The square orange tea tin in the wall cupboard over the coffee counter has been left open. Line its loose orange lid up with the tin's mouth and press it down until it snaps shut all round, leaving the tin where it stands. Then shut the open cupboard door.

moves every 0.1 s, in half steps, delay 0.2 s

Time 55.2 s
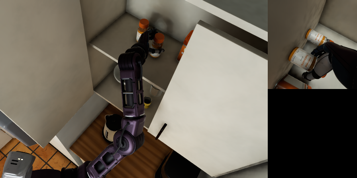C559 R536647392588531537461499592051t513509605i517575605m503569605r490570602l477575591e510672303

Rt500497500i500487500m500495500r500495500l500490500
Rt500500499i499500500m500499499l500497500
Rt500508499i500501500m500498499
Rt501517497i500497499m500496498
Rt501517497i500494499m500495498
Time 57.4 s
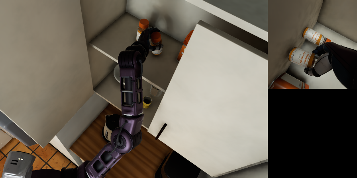C559 R537644391588531537461499592031t513518604i517564605m504559605r490556602l477560592e508671304

R526496458494506512500
R542494436491510519500
R551494425492512523500
R553494421492512523500
R548498427491510522500
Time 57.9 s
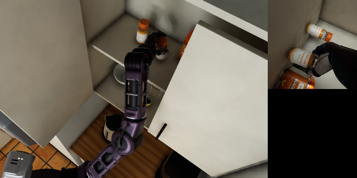C559 R544643382585542531466500594031t513518604i517564605m504559605r490556602l477560592e509670301

R530504450493506515500
R511510474496504508500
R500512493
R497510500t499512497i500492499m500495498l500499500
R496506501t500504500i500497500m500498500
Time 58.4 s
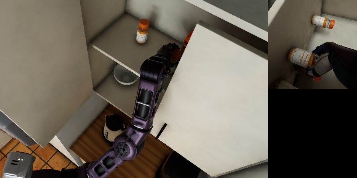C559 R551645371582552525471501596031t513518604i517564605m504558605r490556602l477560592e511671298

Rt500499500i500501500m500501500r500501500l500501500
Rt500497500i500503500m500503500r500504500l500504500
R496500498t500496500i500505500m500505500r500506500l500506500
Rt500483499i500517500m500520499r500517501l500516499
Rt500483500i500514500r500516501l500517498
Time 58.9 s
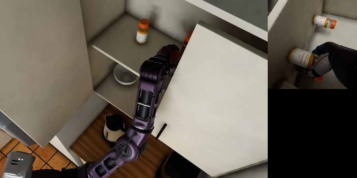C559 R551646371582552525471501596037t513515605i518567605m503562606r490559602l477563592e512671298

Rt500488500i500508500r500514500
Rm500504500r500509499l501504499
Rl500502499
hold
hold
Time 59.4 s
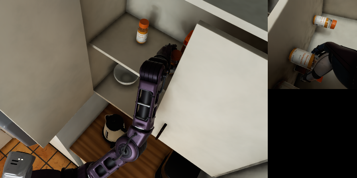C559 R551646371582552525471501596069t513498605i518580606m503580605r490579602l477580590e512671298

hold
hold
R496500501
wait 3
R478498494
R457494489502498499500m500501500r500501500
R428492486504492495500
R408490496506486491500t500499500i500501500r500501500l500503499
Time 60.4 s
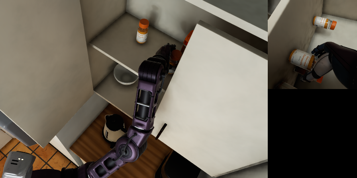C559 R547646370582552525470500595070t513498605i518580606m503580605r489581602l477579590e513671296

R402492525506480488500r500501500
R406494557508476487500t500499500m500501500r500501500
R412498583507472485500
R415500590508472484500t500499500i500501500m500501500r500501500l500501500
R422502593509474486500m500501500
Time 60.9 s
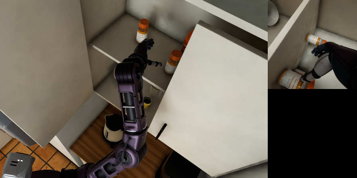C559 R527644379581542541456499590072t513497605i518581606m503581605r489582602l477582589e511670295

R429504589508478487500t500499500r500501500e478508558
R444506579507482490500e480512557
R462508563504486492500
R480506537
R490500513502496499500
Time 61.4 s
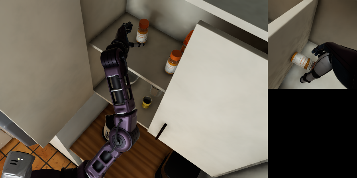C559 R512645399577532556441500581074t513496605i518582606m503582605r489583602l477581589e505671307

R496498498
hold
hold
hold
R513502510
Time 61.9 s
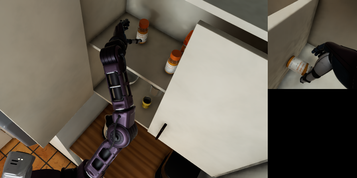C559 R511645401576531557440500580074t513496605i518582606m503582605r489583602l477581589e505671309

R529504523
R542506534
R543506535
R533506528
R520502517
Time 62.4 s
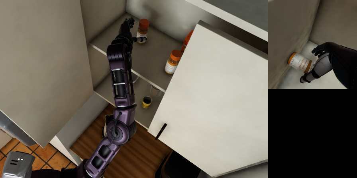C559 R520646408576532557440500580074t513496605i518582606m503582605r489583602l477581589e503673314

R506498505
hold
hold
R498500497t500506500i500495500m500494500r500495500l500494502
Rt500512500i500489500m500488500r500489500l500489503
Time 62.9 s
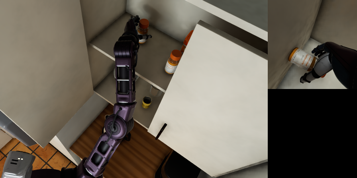C559 R522646409576531557440500580074t513496605i518582606m503582605r489583602l477581589e502674317

Ri500490500m500488500r500489500l499488502
Rt500510500i500490500m500488500r500489500l499490500
Rt500510500i500490500m500488500r500488500
Rt500510500i500489500m500490500r500489500l500494499
Rt500509500i500494500m500495500r500495500l500497500
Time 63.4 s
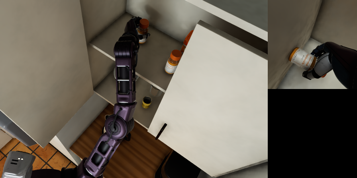C559 R522647409576531557440500580042t513511605i518567606m503565605r489566602l477564592e502674317

Rt500500499i500498500m500499500r500494500l500496500
Rt500506499i500496499m500498499l500497500
Rt501514497i500492498m500496498
R498498497t501519497i500491498m500495499l500500499
R498494497m500496499l500499500
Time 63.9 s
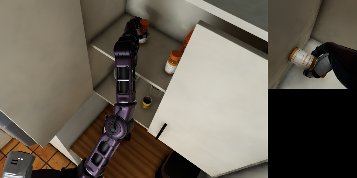C559 R522647409576531557440500580036t513513604i518562605m503561605r489557603l477560592e502674317

R495488496t501520496i499490498m500494499r500496499
R493480498502500499500i499489498e485502516
R495480496t500519496e482508523
Rl500499500e490508520
R499496498
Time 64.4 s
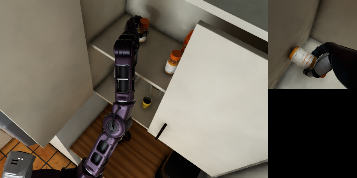C559 R522644409576531558440499580035t514514605i517562605m503560605r489556602l477559592e499674319

hold
hold
Rt498519496l500499500
hold
hold
R495496494
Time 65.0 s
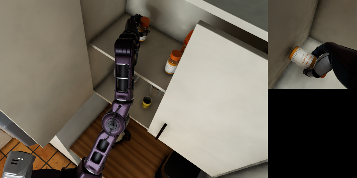C559 R522644410576531557440499580035t513514605i517562605m503560605r489556602l477559592e498675321

hold
hold
hold
hold
R500498470499502498500t497519496
R504498442499506498500
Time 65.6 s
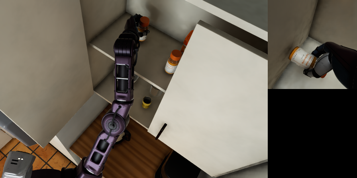C559 R522643409576531557440499580035t513514605i517562605m503560605r489556602l477559592e498675320

R509498411497510500500
R514498395498510501500
R512498389500510500500
R511498390499512498500e553504421
R512500394497512500500e537496415
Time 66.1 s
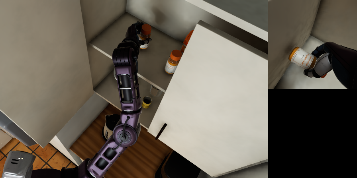C559 R524643393579531553445501583035t512513605i517562605m503560605r489556602l477559592e514676305

R518500400497512500500e526492411
R536500411497512500500e518494417
R555500422497514500500e514498428
R566502434496514501500e513504440
R561504445496512501500e512506452
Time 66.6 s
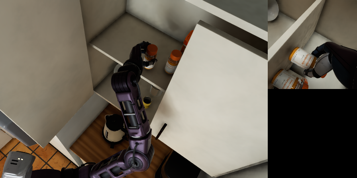C559 R531643369585530544453502588035t512513605i517562605m503560605r489556602l477559592e521675285

R539508466497508500500e511508467
R515512484
R499512496
R496510501t498514498i500493499m501496499r501498499
R496506501t499505500i500497500m500499500r500499500
